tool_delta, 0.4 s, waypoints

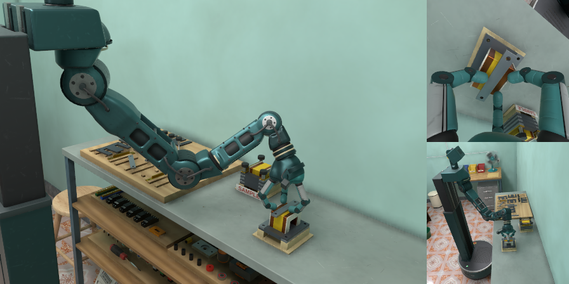R 222 577 998, 0 100 0, -73 0 68, 39, tips 0 -28 136, 24 14 136, -24 14 137. Base. Camera 665, 2 36 93, 100 -5 0

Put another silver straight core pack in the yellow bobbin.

R500459460500500500498t500502500i499500500m500501501 B500500500
